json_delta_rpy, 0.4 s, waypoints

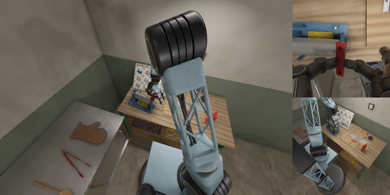R 584 342 1062, -1 2 -100, -22 -98 -2, 12, tips 0 -21 158, 30 100 174, 0 15 159, -30 101 173. Base. Head 17 52. Camera 13 248 1775, 59 17 -79, 29 -96 1

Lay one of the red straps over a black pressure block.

{"arm": {"position": {"x": -1.2, "y": -1.1, "z": -9.7}, "rotation": {"roll": 3.9, "pitch": 2.2, "yaw": -0.7}, "grip": 0.00, "thumb": {"thumb_x": 0.0, "thumb_y": 3.7, "thumb_z": -2.2}, "index": {"index_x": 0.0, "index_y": -0.3, "index_z": 0.2}, "middle": {"middle_x": 0.0, "middle_y": -3.9, "middle_z": -1.4}, "ring": {"ring_x": 0.0, "ring_y": 0.5, "ring_z": 0.0}}, "base": {"forward": -0.3, "left": 0.0, "turn_left": 0.0}, "head": {"pan": -0.1, "tilt": 0.0}}
